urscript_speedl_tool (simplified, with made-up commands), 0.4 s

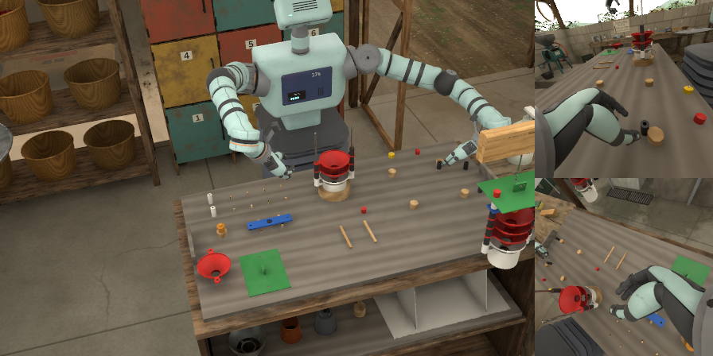R -23 1015 1361, 35 48 81, 36 73 -59, 18, tips 13 24 105, 20 54 105, 5 55 105. L 525 1239 1613, -41 81 43, 72 0 69, 18, tips 13 -18 105, 13 -61 105, 6 -36 62. Base. Camera 1306, -5 62 79, 100 8 0

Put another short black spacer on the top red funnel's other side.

right: speedl(in_tool([0.000, 0.000, 0.000, 0.00, 0.00, 0.00]), a=5)
right: rq_move(197)
right: set_thumb([0.000, 0.000, 0.000])
right: set_index([0.000, 0.000, 0.000])
right: set_middle([0.000, 0.000, 0.000])
left: speedl(in_tool([0.004, -0.002, 0.010, 0.00, 0.00, 0.00]), a=5)
left: rq_move(199)
left: set_thumb([0.000, 0.000, 0.000])
left: set_index([0.000, 0.000, 0.000])
left: set_middle([0.000, 0.000, 0.000])
set_base([0.000, 0.000, 0.000])
